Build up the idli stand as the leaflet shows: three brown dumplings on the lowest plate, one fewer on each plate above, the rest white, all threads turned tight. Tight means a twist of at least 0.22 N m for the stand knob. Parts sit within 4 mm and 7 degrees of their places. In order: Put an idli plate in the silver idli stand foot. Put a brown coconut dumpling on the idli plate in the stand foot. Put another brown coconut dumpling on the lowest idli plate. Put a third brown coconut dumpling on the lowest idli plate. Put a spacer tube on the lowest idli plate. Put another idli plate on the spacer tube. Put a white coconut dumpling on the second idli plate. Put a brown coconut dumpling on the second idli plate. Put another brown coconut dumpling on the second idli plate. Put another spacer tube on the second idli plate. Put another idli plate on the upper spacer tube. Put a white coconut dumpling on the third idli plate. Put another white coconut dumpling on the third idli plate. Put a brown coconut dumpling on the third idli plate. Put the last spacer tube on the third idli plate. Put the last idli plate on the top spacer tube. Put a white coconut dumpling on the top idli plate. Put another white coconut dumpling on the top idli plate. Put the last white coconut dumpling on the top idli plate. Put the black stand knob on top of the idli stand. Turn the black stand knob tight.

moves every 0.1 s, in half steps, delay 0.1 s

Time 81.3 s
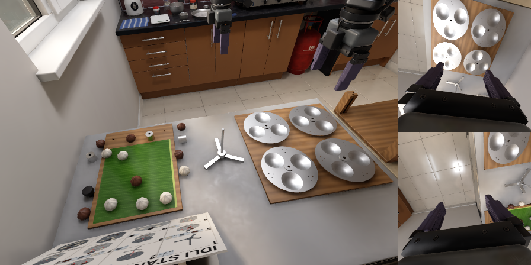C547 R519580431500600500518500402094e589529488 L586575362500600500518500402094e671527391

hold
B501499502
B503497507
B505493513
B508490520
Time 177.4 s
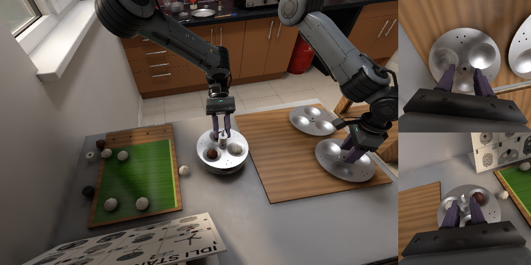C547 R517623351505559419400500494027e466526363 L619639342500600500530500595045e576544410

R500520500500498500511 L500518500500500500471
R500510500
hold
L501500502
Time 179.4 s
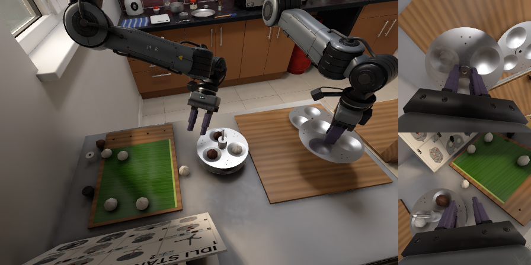C547 R490621356465578448417500555049e431541379 L592615345501600500562500578027e566550430

R425514461518562482500 L398478510500538500500
R430512456517562480500 L397478508500538500500
R435510454515562480500 L398478510501540502500
R441510447511564477500 L400476509501540502500
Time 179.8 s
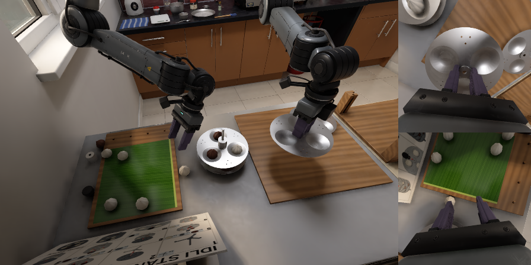C547 R474624347460589478452499588054e422545394 L569610347500600500583500556027e565551437

R445508442506564477500 L400476509500538500500
R451506435504562476500 L400478509500538500500
R455504431501562475500 L398478510501538502500
R460502424498562474500 L397476508501538502500
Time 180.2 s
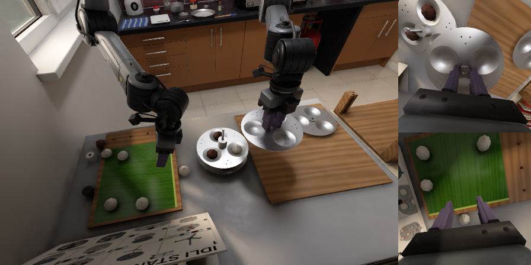C547 R463626334472596500499500600054e428548402 L546605349501600500596499529027e564551437

R466500416494562474500 L399476507500538500500
R468500411492564475500 L402476508500540500500
R469502413491562478500 L406482508501536502500
R474514424489552481500 L421502507501528502500
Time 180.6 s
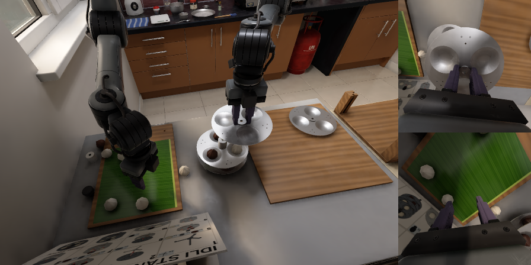C547 R455627315493600505545499589054e437548395 L524600351501600500600499500027e561551433

R481528438489540486500 L444520505500522500500
R490532465492524493500 L471526505500512500500
R497526484 L491522500
R500516496 L498514501
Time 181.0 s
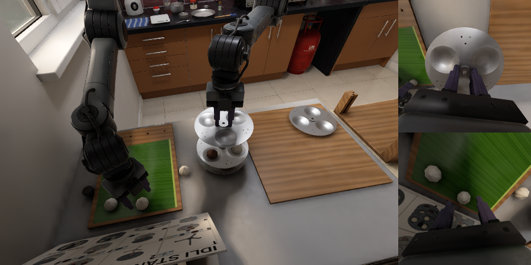C547 R452633307500600500562500578054e437546388 L516605352501600500599499490027e558550431

L500504500
hold
R500500500500500500500
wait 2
L500504500500494500500
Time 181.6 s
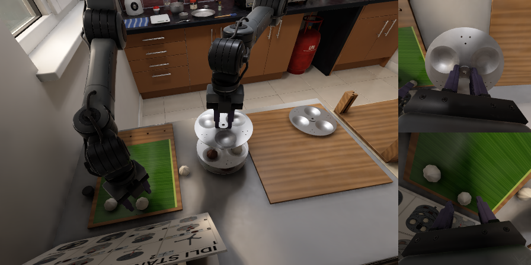C547 R452634307500600500562500578054e437546388 L516605352501600500600499490027e558550432

L500510500500486500500
L502512499500482500500
L502512499500484500500
L500514500
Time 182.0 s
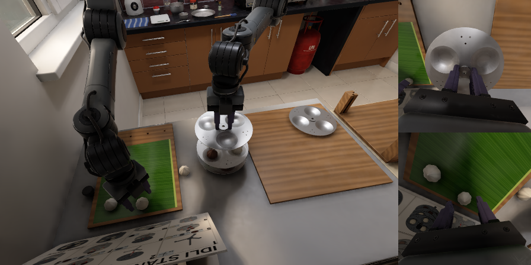C547 R452634307500600500562500578054e437546388 L517608352501600500600499500027e558550431

L500516500500498500500
L504512500
L509506500
L500506500
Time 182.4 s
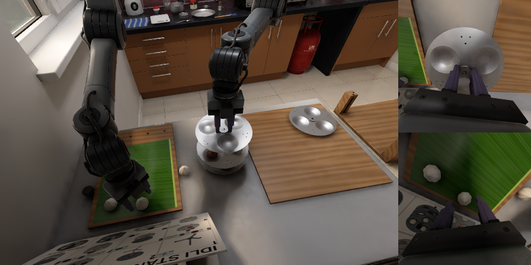C547 R452634307500600500562500578054e437546388 L517610352500600500600500503027e558550432

L488508499
L496508500
L509504500
L507504501
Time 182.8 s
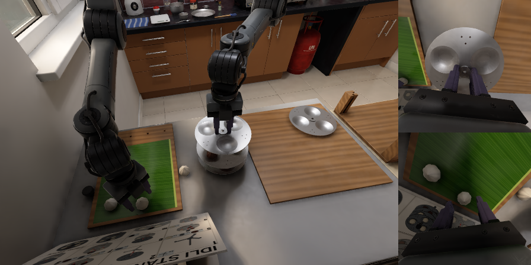C547 R452634307500600500562500578054e437546388 L516612351501600500600499503027e558550432

L500506500
hold
L497500499
hold
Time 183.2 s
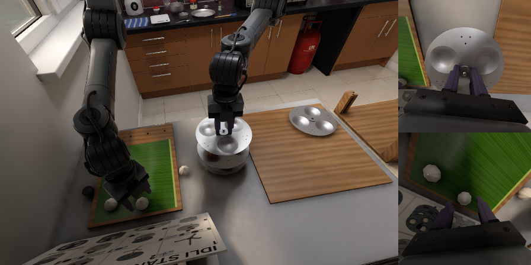C547 R452634307500600500562500578054e437546388 L517613351501600500600499503027e558550431

hold
R500506500 L498506501
R500516500 L498516501
R500528500 L498530501
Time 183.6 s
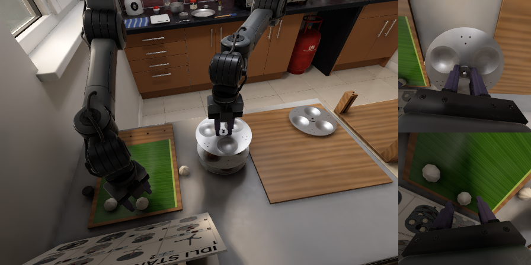C547 R452635307500600500562500578054e437545387 L517615351501600500600499503027e557550431

R500536500 L500536500
R498530501 L500530500
R498520501500500500477 L500518500498500501515
R500510500 L498508501
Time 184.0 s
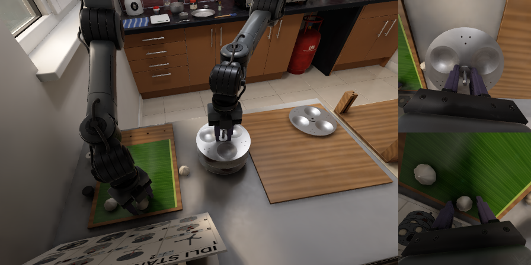C547 R452642307500600500562500578054e437544384 L517621351500600500600500503027e556550431

hold
hold
hold
hold
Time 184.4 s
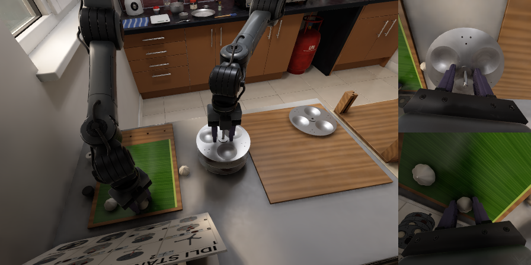C547 R452642307500600500562500578035e437544383 L516621352500600500600500503042e556550431

L501498502
L501492511
R500498500 L501484524
R500488500 L504470545
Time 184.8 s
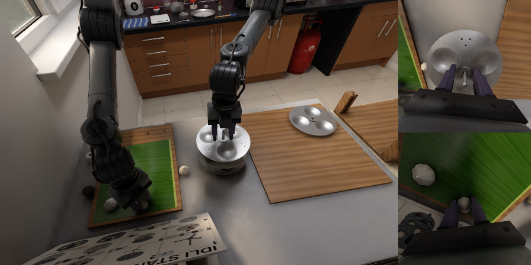C547 R452642307500600500562500578032e437544384 L516619354500600500600500503042e558550434

R504474503 L513462563502502499500
R517460516500502500500 L541474567502508499500
R534450533500504500500 L573492558500514500500
R554452552500506500500 L595510545500518500500
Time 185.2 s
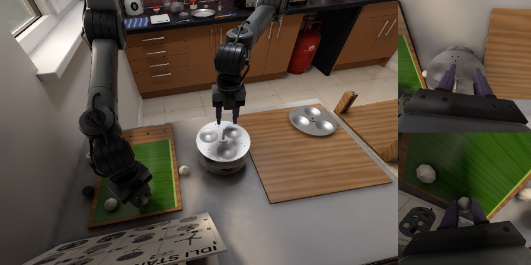C547 R456633310500600500563500577032e438547392 L525614367500600500600500497042e567551448

R570458566500508500500 L605522533500520500503
R577462571500510500500 L610526529502520499500
R580462572502510499500 L609526527502520499500
R580462572502508499500 L606526526500520500500
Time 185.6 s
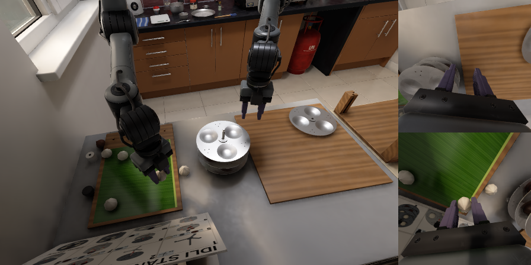C547 R472624325500600500569500573032e442551408 L549619374500600500598500481042e568549461

R580462572501508502500 L607526528500520500500
R578462573501508502500 L610526529499520498500
R577462571500508500500 L609526527499520498500
R577462571502510499500 L609526527500520500500
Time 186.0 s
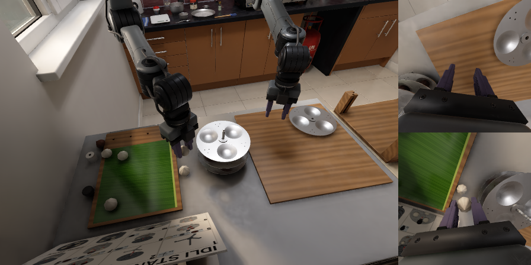C547 R489616341500600499573501568032e442551418 L573625381500600500594500466045e563548467

R575466568502510499500 L607526528500520500500
R564484558500506500500 L608524525499520498500
R549506545500504500500 L607524528501520497500
R527520524 L599522525500518500500
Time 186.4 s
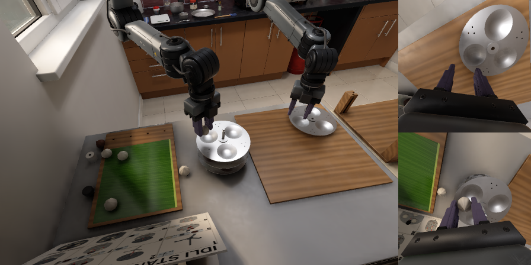C547 R503612354500600500577501564032e441551420 L597631387500600500587500452045e564548464

R511524508 L586520521500516500500
R503514501 L558514514500510500500
L536508509500506500500
R500500500 L517504503
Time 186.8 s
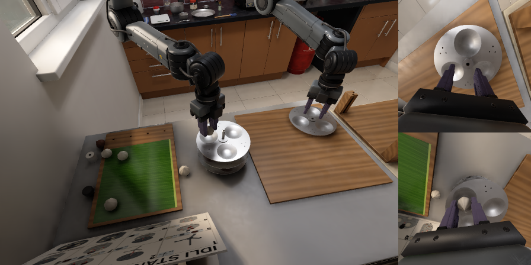C547 R505615355500600500577500564032e441551419 L611634390500600500583500444045e568549461

L505500502
hold
hold
hold
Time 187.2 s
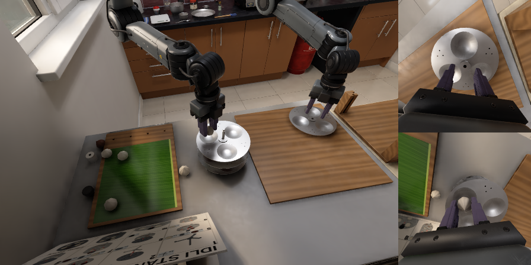C547 R505615355500600500577500564032e442551419 L612634391500600500583500444045e569549461

hold
R498506501500502500500
R498512501
R498520501
R500524500
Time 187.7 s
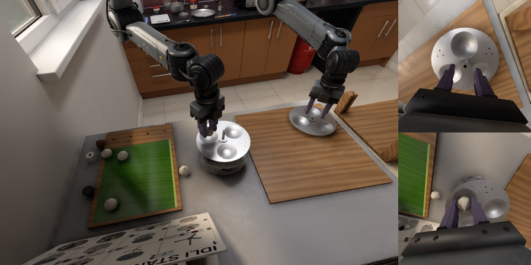C547 R505618355500600500577500563032e441551419 L612634391500600500583500444045e569549461

R501522502
R500514500500500500515
R500506500
hold
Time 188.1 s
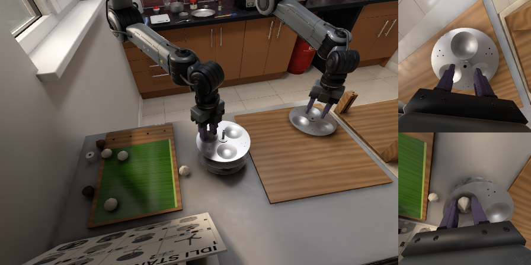C547 R505621356500600500577500563032e441551418 L612634391500600500583500444045e569549461

R500500500
hold
hold
R498498501
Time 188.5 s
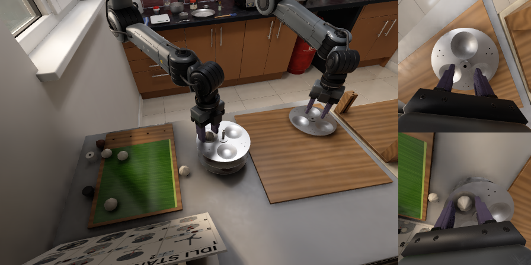C547 R505621355500600500577500563047e441551418 L612634391500600500583500444045e569549461

R495488507
R488474512
R477460511500490500500
R467456505500478500500
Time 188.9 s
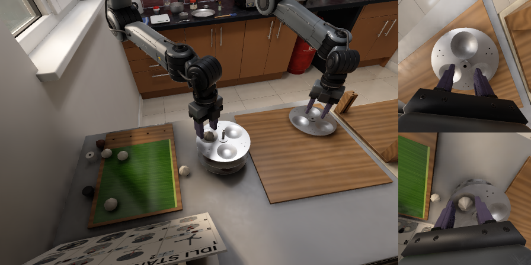C547 R502616357500600500575500566047e439551422 L612634391500600500583500444045e569549461

R460480482500458500500
R458508456500440500500
R458520441500430500500
R455524440500428500507
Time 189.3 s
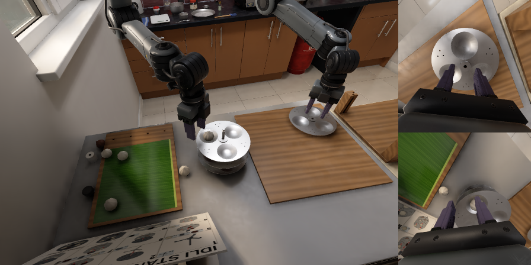C547 R493615350500600500542500591047e440551422 L612634391500600500583500444045e569549461

R455532440500428500500
R459544442500430500500
R468564453500444500500
R478580468500464500500
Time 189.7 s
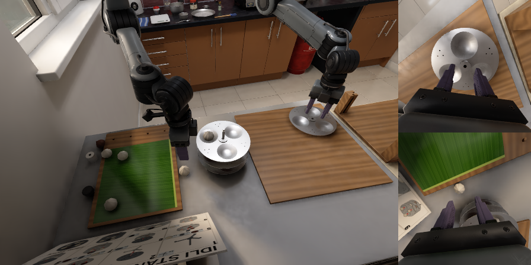C547 R484626337500600500493500600054e438551409 L612634390500600500583500444045e569549461

R486568485500482500500
R494542496
R498520501
hold
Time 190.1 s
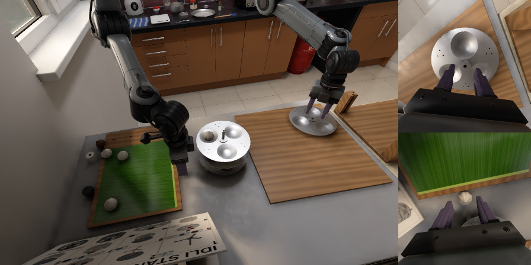C547 R482636335500600501484499599054e435549402 L612634391500600500583500444045e569549461

R502500499498500501500
hold
hold
hold
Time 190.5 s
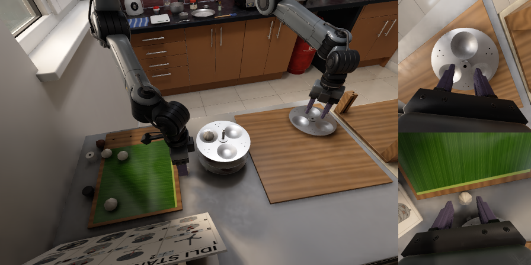C547 R482636335500600500484500599054e435549402 L612634391500600500583500444045e569549461

R500506500
R501516502
R501528502
R502536499
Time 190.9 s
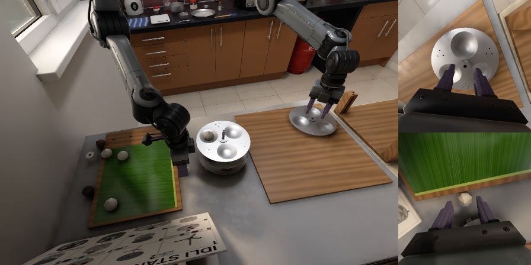C547 R482640336500600500484500599054e435549401 L612634391500600500583500444045e569549461

R500532500
R500520500500500500477
R498508501
hold
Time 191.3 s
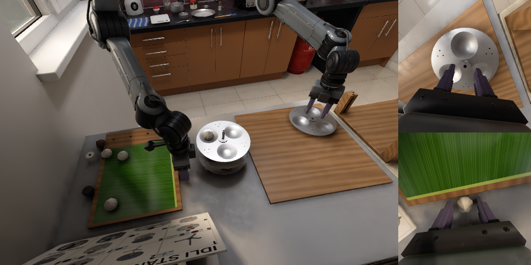C547 R482645335500600500484500599054e436549398 L612634391500600500583500444045e569549461

hold
hold
hold
hold
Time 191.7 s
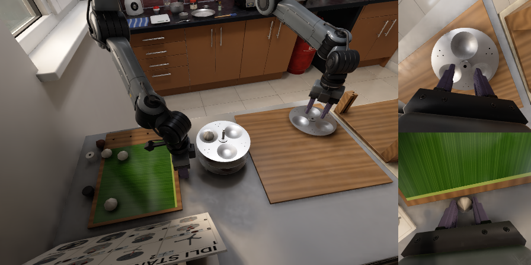C547 R482645336500600500484500599034e435549399 L612634391500600500583500444045e569549461

hold
hold
R502488499
R502472499
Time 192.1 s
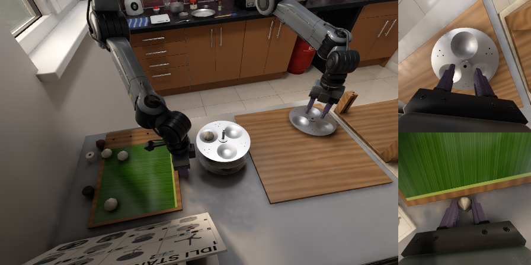C547 R483644336500600500484500599033e435549399 L612634391500600500583500444045e569549461

R503448501500502500500
R507426501500506500500
R521408501500516500500
R534402501502526499500
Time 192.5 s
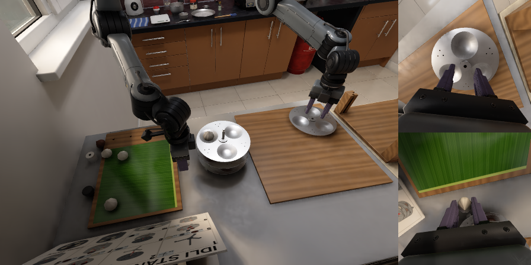C547 R485628336500600499490501600032e437550406 L611634391500600500583500444045e569549461

R551412504502542499500
R568428507500558500500
R578450509501564502500
R581470507501566502500
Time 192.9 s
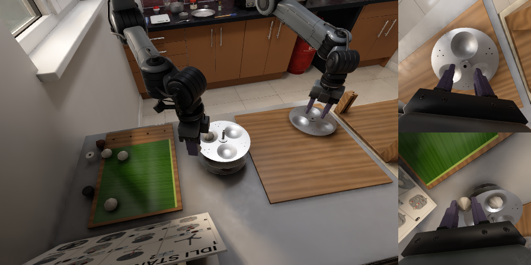C547 R498612337500600500530500595032e448551410 L612634391500600500583500444045e569549461

R580480505500566500500
R576488505500564500500
R565504506500554500500
R551520504500542500500
